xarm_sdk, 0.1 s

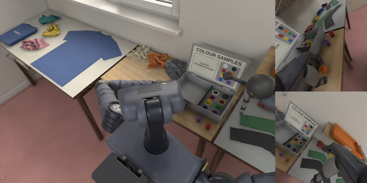R 443 -161 352, 0 0 -100, 100 0 0, 96, tips 15 -12 123, 21 106 124, 4 106 125, -13 107 122, -28 104 102. L 455 161 33, 0 0 -100, -65 76 0, 42, tips 14 -18 125, 24 -75 126, 6 -75 126, -10 -40 66, -21 -39 59. Base. Camera -165 -187 1006, 45 49 -75, 64 -76 -11
right.set_servo_cartesian([443.4, -161.4, 352.2, -180.0, 0.0, 90.0])
right.set_gripper_position(850)
right.move_thumb(14.9, -12.0, 123.1)
right.move_index(21.1, 105.6, 124.2)
right.move_middle(3.9, 106.3, 125.3)
right.move_ring(-12.5, 106.7, 121.6)
right.move_little(-28.2, 104.4, 102.2)
left.set_servo_cartesian([455.1, 160.9, 33.1, 179.9, -0.3, -139.5])
left.set_gripper_position(374)
left.move_thumb(14.5, -18.0, 124.5)
left.move_index(24.1, -75.2, 125.9)
left.move_middle(6.5, -75.3, 125.6)
left.move_ring(-9.8, -40.1, 66.0)
left.move_little(-21.2, -38.7, 59.3)
base.move(0.0, 0.0, 0.0)

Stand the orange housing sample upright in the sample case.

right.set_servo_cartesian([443.4, -161.4, 352.1, -180.0, 0.0, 90.0])
left.set_servo_cartesian([455.3, 160.8, 31.0, 180.0, -0.2, -139.5])
left.set_gripper_position(376)
left.move_thumb(14.6, -17.9, 124.5)
left.move_index(24.1, -75.0, 125.9)
left.move_middle(6.4, -75.5, 125.6)
left.move_ring(-9.9, -40.1, 66.1)
left.move_little(-20.8, -38.8, 59.3)
